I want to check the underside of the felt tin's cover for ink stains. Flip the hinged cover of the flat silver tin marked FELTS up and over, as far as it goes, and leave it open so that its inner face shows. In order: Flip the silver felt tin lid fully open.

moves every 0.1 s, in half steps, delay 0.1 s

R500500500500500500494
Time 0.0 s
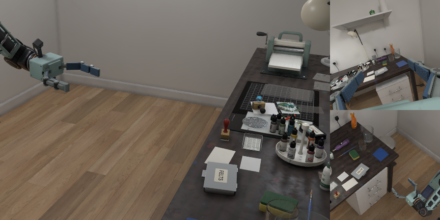C524 R441606550588510453453503412138e356540522

R509504497504502501500
R527510493511504502485
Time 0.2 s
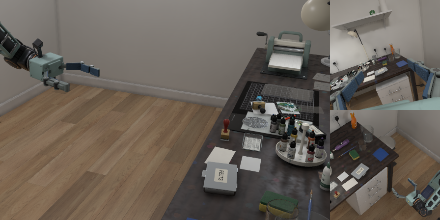C524 R441607549588510453452504412132e357540522

R546518486520508504500
R559524482527510504486
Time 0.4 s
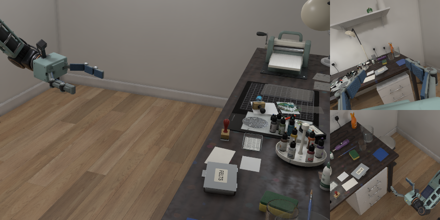C524 R446609548586515451450510414122e359540522

R568528481531510504500
R572530482533510504485
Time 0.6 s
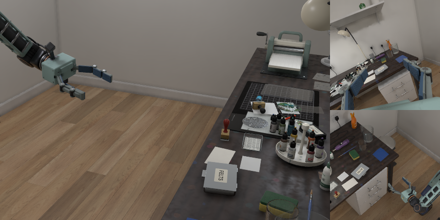C524 R454612546584522450446519418113e362540523

R571530480533512504500
R571532480533512504484
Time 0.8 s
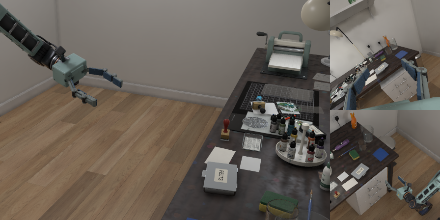C524 R462615544581529449441528424102e365540523

R570532482534510505500
R570532482534510505485
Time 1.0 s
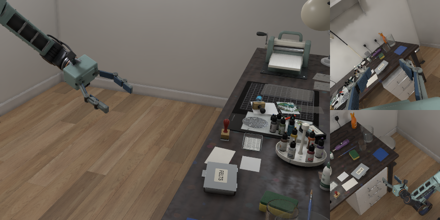C524 R470619542578537449438536431091e369541523

R569532480533510504500
R572534482533510504485
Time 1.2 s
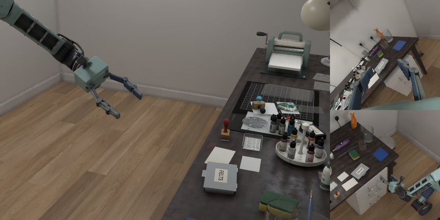C524 R477622539575544450434543439081e373541524

R570536482534510505500
R568538483534510505485
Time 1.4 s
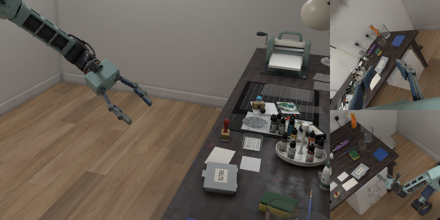C524 R485626537572551453431549448071e378542524

R568538483535510503500
R569538485533510504485
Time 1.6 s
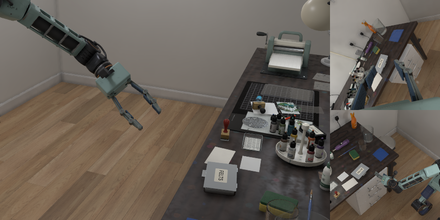C524 R493631535569558457428555457061e383543524

R569540485533510504500
R567540486533510504485
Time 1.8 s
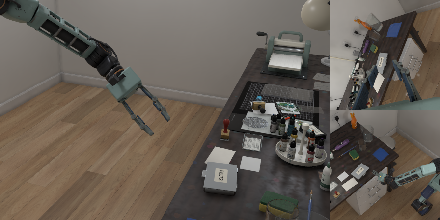C524 R501635533566564461425558468050e388545523

R564542484533510504500
R564544484534510505490
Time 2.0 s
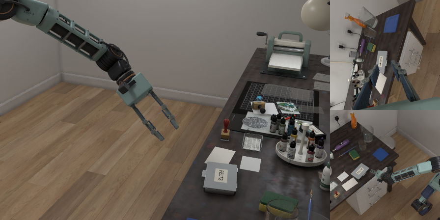C524 R508640531564569466423560479040e395547522

R561548487535510505500
R561550487535510503500
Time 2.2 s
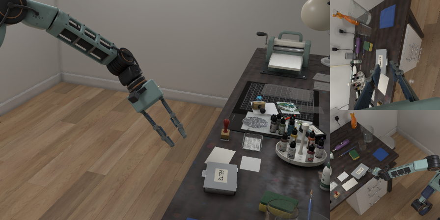C524 R515645530561574473421561490034e401549520

R557554489533510504500
R554554490531508504500
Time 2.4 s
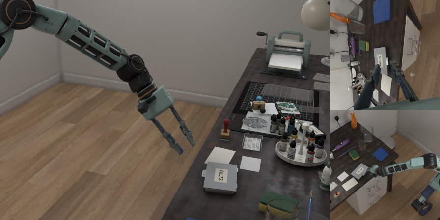C524 R522651528559578480420560501034e408552517

R542546492527508504500
R528536497520506502500
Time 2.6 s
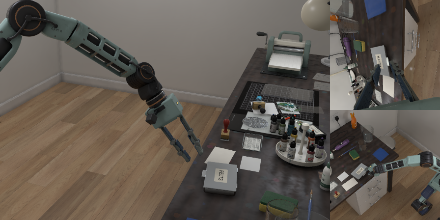C524 R527656527557581486420559510034e414555514

R515522501513502500500
R504510501
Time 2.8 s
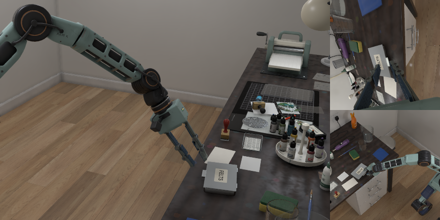C524 R529659527557581489420558514034e417556512

hold
hold
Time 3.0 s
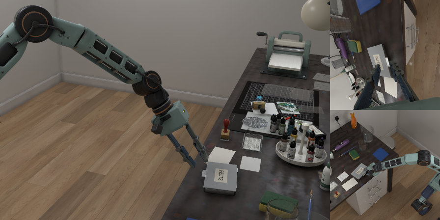C524 R529659527557581490420558514034e417556512

R502502499
R506510498
R512522498
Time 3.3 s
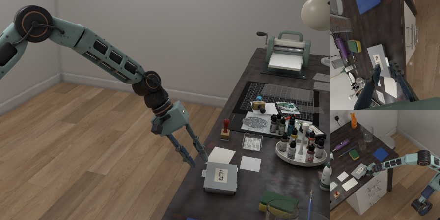C524 R529659527557581490420558514034e417557512

R516528499
R518530498
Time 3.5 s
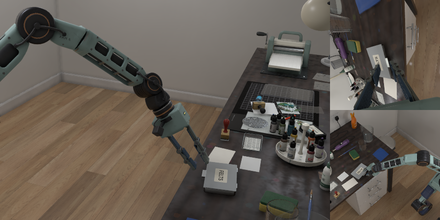C524 R531662527557582490420558514034e420559513

R518526498
R514522497
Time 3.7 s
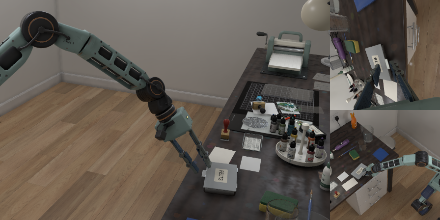C524 R533666526557582490420558514034e422562513

R510516499
R508512499
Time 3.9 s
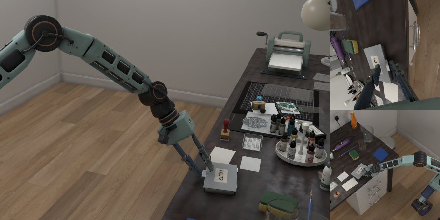C524 R534668526557582490420558514034e423563513

R510506499
R510500499
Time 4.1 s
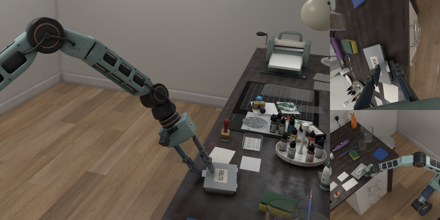C524 R535669526557581490420558514034e424564513

R506492498
R502486499
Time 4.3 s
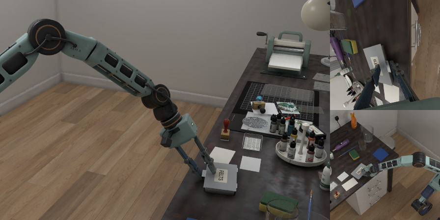C524 R536669526557581490420558514034e424564513

R502478499500498500500
R504472501
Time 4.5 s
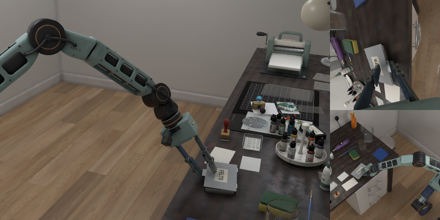C524 R536667526557581490420558514034e424563512

R506466500
R510458499
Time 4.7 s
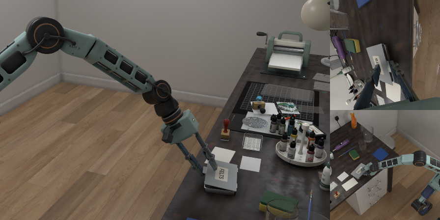C524 R537663526557582490420558514034e423562511

R516454497
R522452497
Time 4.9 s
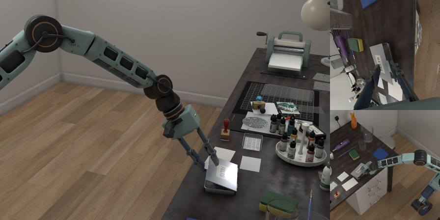C524 R538658526557581490420558514034e423561509

R532450495499500498500
R538452493
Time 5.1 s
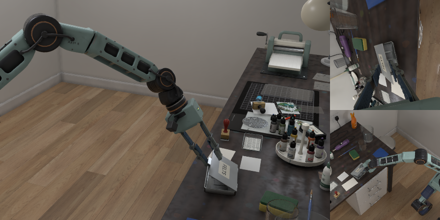C524 R541653525557581490420558514034e424561507

R546456493
R552462491501500497500
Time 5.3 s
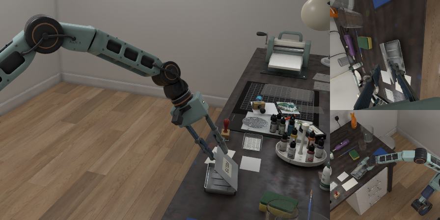C524 R545648524558581490420559514034e427563506

R556472491
R557480493499500496500
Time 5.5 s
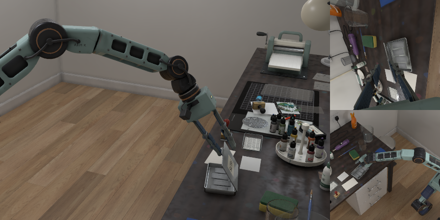C524 R551644523558581490420559514034e430566504

R556488491
R552494493
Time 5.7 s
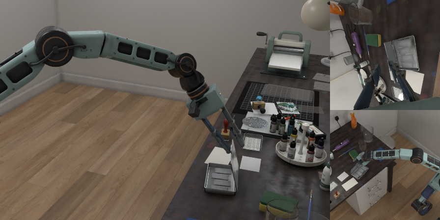C524 R557642522559580489421560514034e435573504

R546500493
R539506495501500496500
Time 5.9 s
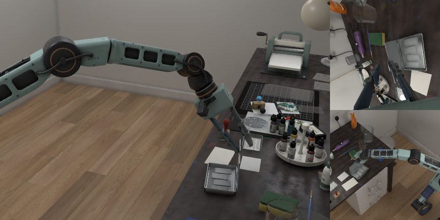C524 R563641521559580489421560514034e439580503

R530506496
R523506499
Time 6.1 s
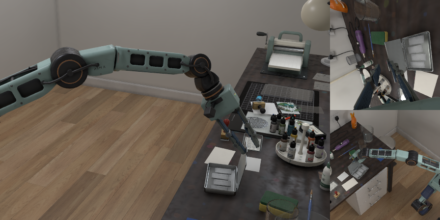C524 R567642520560580489422561514034e441585503

R517506500499498498500
R512504498
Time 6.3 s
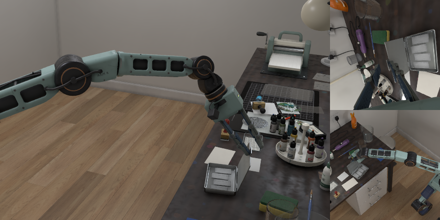C524 R569643520560579489422561514034e443589503

hold
R504500499
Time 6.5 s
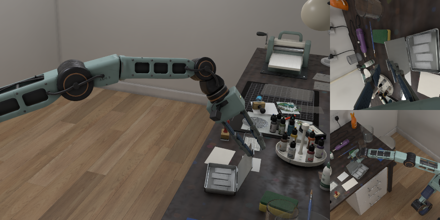C524 R570643520560579489422561513034e443590503

hold
hold
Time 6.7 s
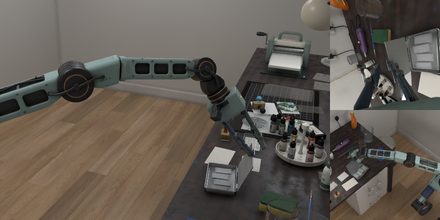C524 R570643520560579490422561513034e444591503

R498500501
R496498501
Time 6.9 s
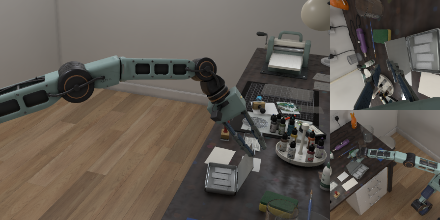C524 R570643520560579490422561513034e443590503

R494498502
R492496501500500500508
